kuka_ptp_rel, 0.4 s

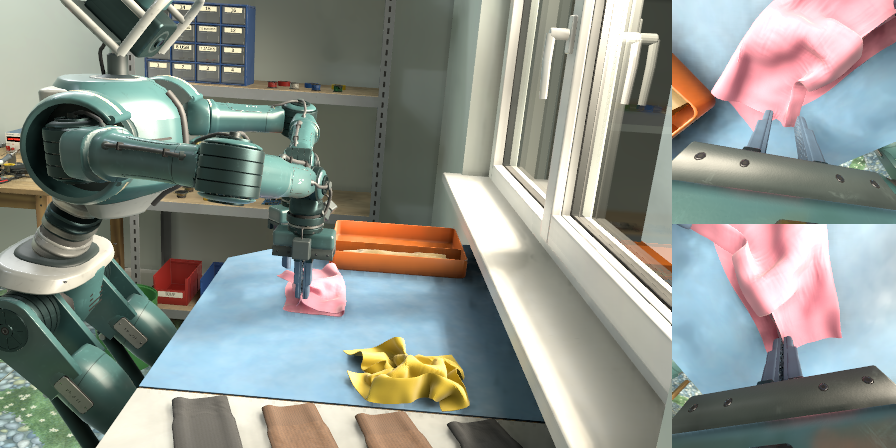R joints 94 30 -105 109 89 -76 -8, 404 -85 777, 0 1 -100, 100 -5 0, 2. L joints 89 30 -100 116 84 -81 39, 368 75 780, 1 0 -100, -73 -68 -1, 31. Torso joints 269. Base. Camera 520 -1227 1242, -5 96 -28, 100 7 6

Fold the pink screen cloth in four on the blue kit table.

R: PTP_REL {A1 0.00, A2 0.18, A3 0.03, A4 -0.03, A5 0.02, A6 -0.03, A7 -0.52}
R: GRIP(1.7)
L: PTP_REL {A1 -0.38, A2 -0.10, A3 -0.26, A4 -0.16, A5 -0.47, A6 0.25, A7 0.30}
